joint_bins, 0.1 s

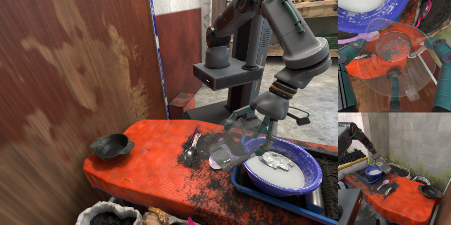R joints -79 59 66 -53 66 63, 298 616 663, 48 -3 -88, 83 32 45, 112, tips 0 -62 147, 57 33 147, -55 34 148. Torso joints 296. Camera 593 921 1024, -16 -83 -54, -96 26 -12

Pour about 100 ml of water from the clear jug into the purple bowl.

128 128 128 128 128 128 175 128 128 128 128 128 128 128 128 128 128
